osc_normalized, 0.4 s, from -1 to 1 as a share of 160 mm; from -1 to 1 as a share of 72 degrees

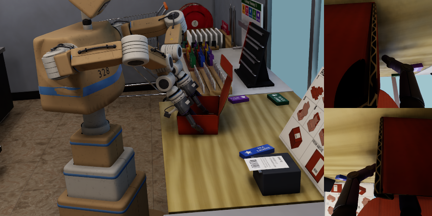R 499 -79 24, 55 3 -84, -10 99 -3, 2, tips 0 -6 144, 0 13 144. L 478 156 22, 57 6 -82, -11 99 0, 20, tips 0 17 146, 0 -20 147. Base. Camera 807 -1560 669, -28 90 -34, 96 27 -7

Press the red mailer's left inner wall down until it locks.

[-0.002, 0.000, 0.001, 0.000, 0.000, 0.000, 1.00, 0.000, 0.000, 0.000, 0.000, 0.000, 0.000, 0.001, -0.013, 0.009, 0.003, -0.014, 0.000, 0.77, 0.000, -0.072, -0.001, 0.000, -0.022, -0.003, 0.000, 0.000, 0.000]
